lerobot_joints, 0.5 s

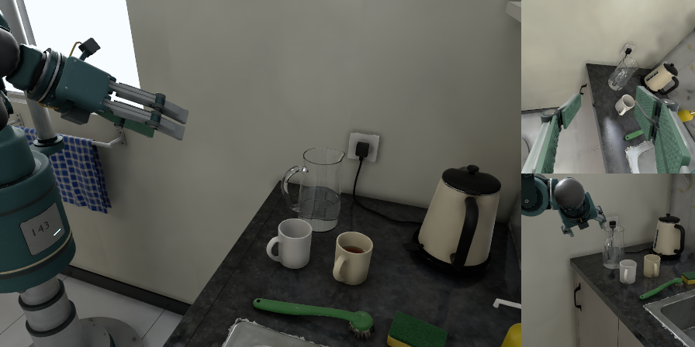R joints 25 0 132 54 84 68, 618 -10 356, 44 68 -59, 89 -27 36, 104. Torso joints 217. Camera 1072 -600 640, -33 81 -48, 93 37 -1
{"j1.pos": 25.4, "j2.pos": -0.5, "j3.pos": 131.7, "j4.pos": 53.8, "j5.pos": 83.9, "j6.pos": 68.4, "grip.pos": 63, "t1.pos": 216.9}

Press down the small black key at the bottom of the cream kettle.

{"j1.pos": 13.9, "j2.pos": 4.1, "j3.pos": 136.6, "j4.pos": 47.7, "j5.pos": 58.6, "j6.pos": 63.9, "grip.pos": 27, "t1.pos": 216.9}
